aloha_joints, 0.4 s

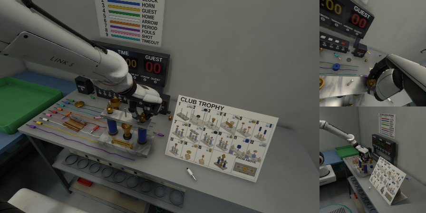R joints 4 -7 133 -46 30 51, 534 -77 201, 0 1 -100, 85 -53 0, 18, tips 21 47 176, 34 87 178, 9 86 177, -14 61 79, -31 60 72. Torso joints 574. Base. Camera 92 -240 634, 77 16 -62, 26 -96 8
[0.076, -0.126, 2.320, -0.810, 0.522, 0.890, 0.13, 0.021, 0.047, 0.176, 0.034, 0.087, 0.178, 0.009, 0.086, 0.177, -0.014, 0.061, 0.079, -0.031, 0.060, 0.072, 0.574, 0.000, 0.000, 0.000]

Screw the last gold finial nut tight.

[-0.070, -0.014, 2.202, -1.082, 0.965, 1.395, 0.02, 0.024, 0.060, 0.173, 0.033, 0.082, 0.176, 0.009, 0.079, 0.175, -0.014, 0.061, 0.079, -0.030, 0.059, 0.072, 0.574, 0.000, 0.000, 0.000]
